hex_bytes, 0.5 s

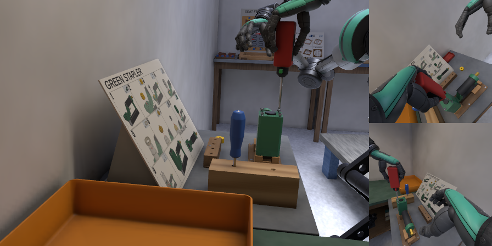R 234 89 1178, 8 78 -62, -83 -30 -47, 74, tips 15 2 125, 21 91 125, 4 91 125, -12 92 122, -28 93 108. L 244 68 924, -10 99 4, 91 11 -41, 36, tips 15 -18 124, 21 -69 125, 4 -69 125, -13 -62 122, -28 -65 109. Base. Camera 1186, 1 27 96, 100 -2 0

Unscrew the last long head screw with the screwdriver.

8008008008008008003B6800800800800800800800800800800800800800800800800800800800800800C81800800800800800800800800800800800800800800800800800800
